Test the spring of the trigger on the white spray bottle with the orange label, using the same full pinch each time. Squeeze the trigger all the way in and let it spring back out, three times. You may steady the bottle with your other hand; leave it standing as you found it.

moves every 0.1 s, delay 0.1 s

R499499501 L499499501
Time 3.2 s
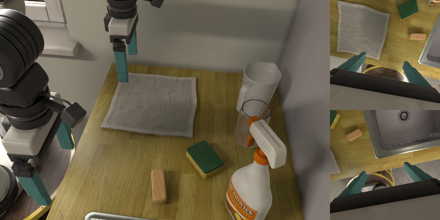C544 R453620331500600500488500401110e370576351 L479624417500600500488500401110e400578449

R504500501501499497500
R513501501503498494500
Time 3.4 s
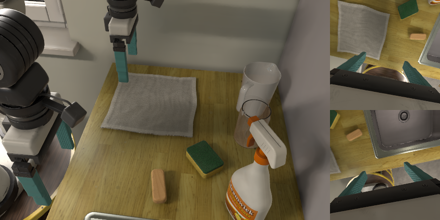C544 R453620331500600500488500401110e370576351 L479624417500600500488500401110e400578449

R523501501505497490500 L498500500
R532502502507496486500
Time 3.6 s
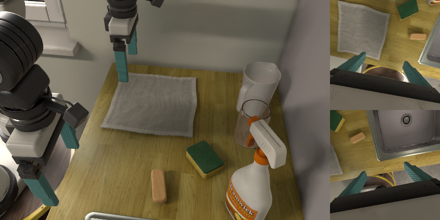C544 R457621331506600503490504401110e370576351 L479624417500600500488500401110e400578449

R535503503509495484500
R536503504510495484500
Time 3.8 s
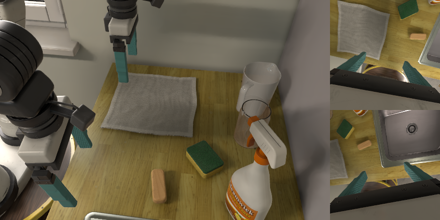C544 R464621332517598509495510401110e371576351 L479624417500600500488500401110e400578449

R535502505510494484500
R534502506509494484500
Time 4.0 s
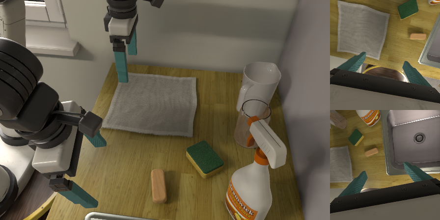C544 R473622332527595517500518402110e372576350 L479624416500600500488500401110e400578449

R533502506509494484500
R533502507510493485500
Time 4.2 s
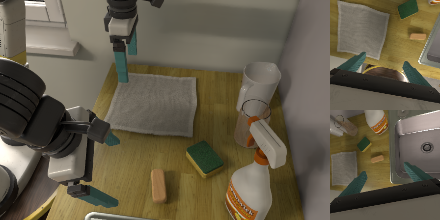C544 R480623333537589525507524403110e374577349 L479624416500600500488500401110e400578449

R533502508510492485500
R533502508509492484500
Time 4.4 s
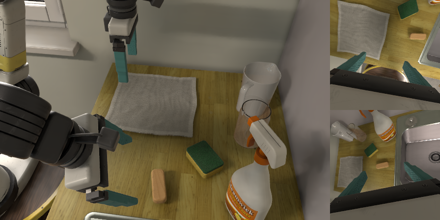C544 R488623335545583534516530406110e376577348 L479624416500600500488500401110e400578449

R534502508508493484500
R534502508508493484484
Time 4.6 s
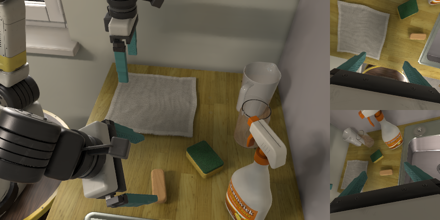C544 R495624336552575542525533409110e380578347 L479624416500600500488500401110e400578449

R536503510506494483500
R537503510504495482500
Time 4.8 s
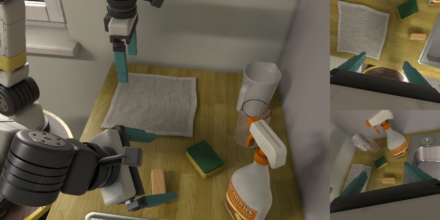C544 R503625338558566548534534412110e384579345 L479624416500600500488500401110e400578449

R538503511503497481500
R539504510501500481500
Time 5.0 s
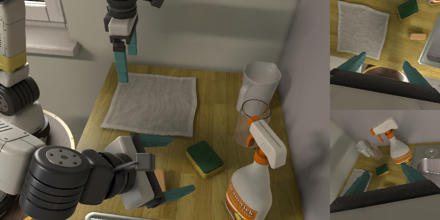C544 R512625340564556552542531415094e388580343 L479624416500600500488500401110e400578449

R539504509499503481500
R538503510498505481500
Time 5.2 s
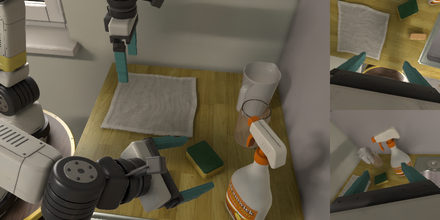C544 R521627341572547552545525414094e391581342 L479624416500600500488500401110e400578449

R533503509498507483500
R527502508499507486500
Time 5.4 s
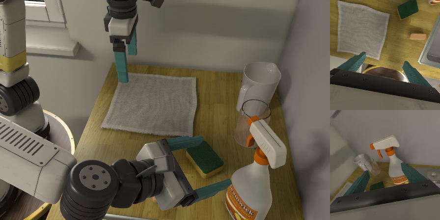C544 R529627343580537548544518412094e394582341 L479624416500600500488500401110e400578449

R520501507499506490500
R513501505499505493500
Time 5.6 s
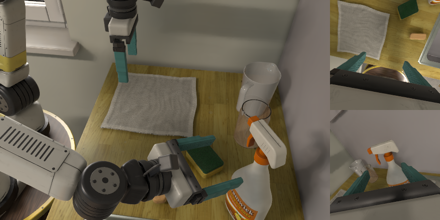C544 R535628344585530543541513410094e396583341 L479624416500600500488500401110e400578449

R506500503500503496500
R502499501500501498500
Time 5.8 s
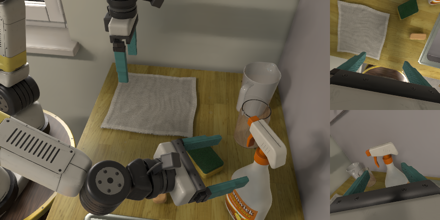C544 R538629345588527540539511409094e397583341 L479624416500600500488500401110e400578449

hold
hold
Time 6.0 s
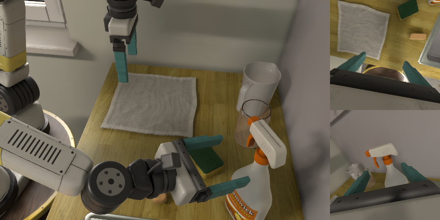C544 R538629345588526540539510408094e397584341 L479624416500600500488500401110e400578449

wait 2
R498499501
R497498502
hold
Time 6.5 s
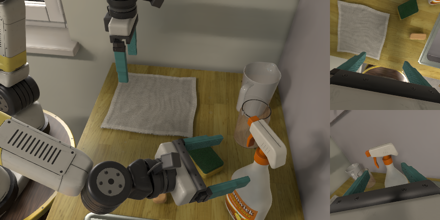C544 R538629345588526540539510408094e397584341 L479624416500600500488500401110e400578449

hold
R500500501
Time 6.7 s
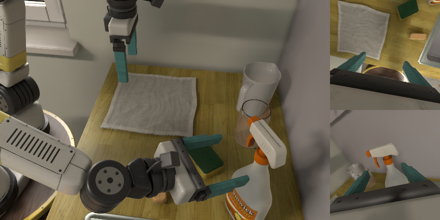C544 R538628345588526540539510408094e397583341 L479624416500600500488500401110e400578449

R505501504
R510503507
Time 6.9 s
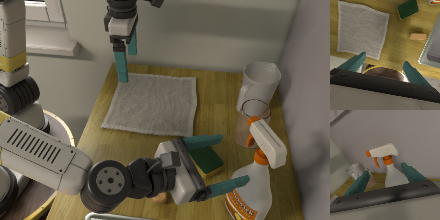C544 R538629345588526540539510408094e397583341 L479624416500600500488500401110e400578449

R517505510
R522505511
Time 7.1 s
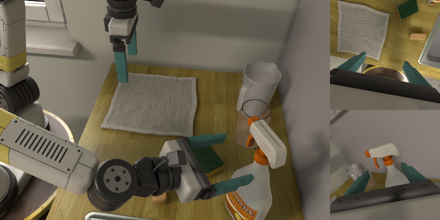C544 R541630347588526540539510408094e399584341 L479624416500600500488500401110e400578449

R524506512
R523506512
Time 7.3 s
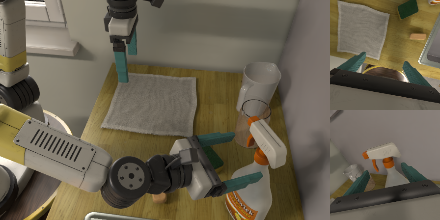C544 R547631349588526540539510408094e404586341 L479624416500600500488500401110e400578449

R520506511500501500500
R516504509
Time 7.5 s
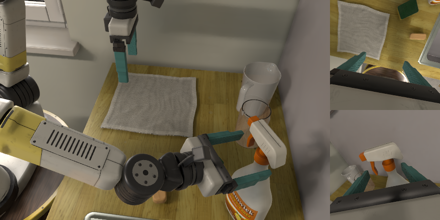C544 R552633352588526540539510408094e408588341 L479624416500600500488500401110e400578449

R512502507
R507502505
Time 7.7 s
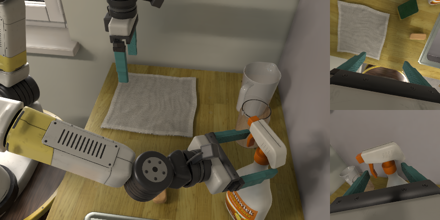C544 R556634353588526540538510408094e411590341 L479624416500600500488500401110e399578449

R503500502
hold
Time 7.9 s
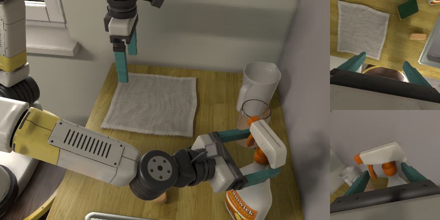C544 R557634354588526540538510408094e413591341 L479624417500600500488500401110e399578449

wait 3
R499499500500500499460
R499499501500500499460
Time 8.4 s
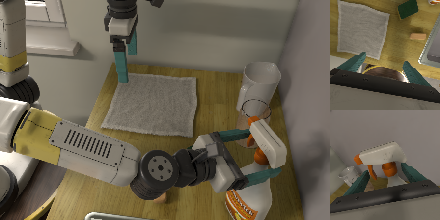C544 R558634354588526540538510408094e414591341 L479624417500600500488500401110e399578449

R498500501500500500460
R498499500500500500460
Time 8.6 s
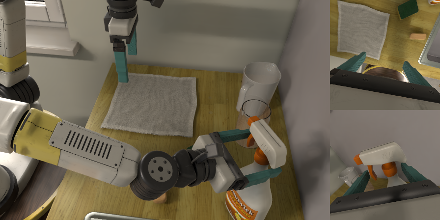C544 R558634354588525540538510408086e414591341 L479624416500600500488500401110e399578449

R499499499500500500460
R498499502501500500490
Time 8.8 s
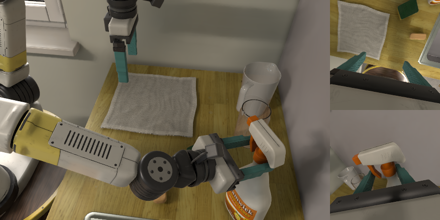C544 R558634354588525539538510408060e414591341 L479624416500600500488500401110e400578449

R498498502500500500490
R498499502500500500490
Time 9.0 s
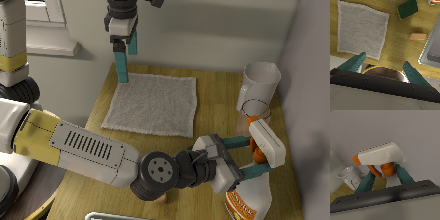C544 R558634354588525539538510408060e414591341 L479624416500600500488500401110e399578449

R498499502501500500526
hold
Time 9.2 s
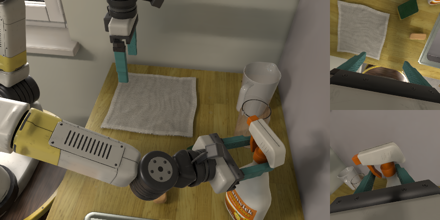C544 R558634354588526539538510408060e414591341 L479624416500600500488500401110e399578449

hold
hold
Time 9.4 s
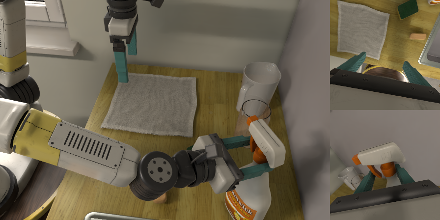C544 R558634354589525539538510408060e413591341 L479624416500600500488500401110e399578449

hold
hold
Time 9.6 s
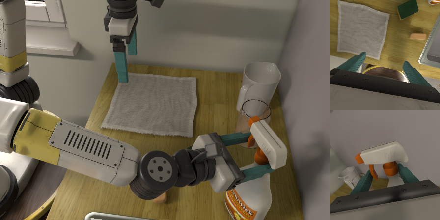C544 R557634354588525539538510408083e413591341 L478624417500600500488500401110e399578449

R499499500
hold
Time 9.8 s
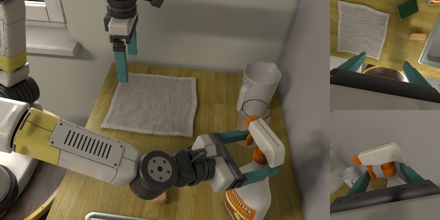C544 R557634354588525539538511408086e413591341 L479624417500600500488500401110e399578449

hold
R499499500500500500460
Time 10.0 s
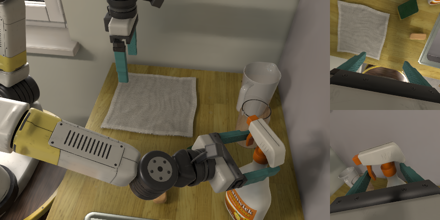C544 R557634354588525539538511408086e413591341 L479624416500600500488500401110e400578449

R499499500500500500460
R499499501500500500460
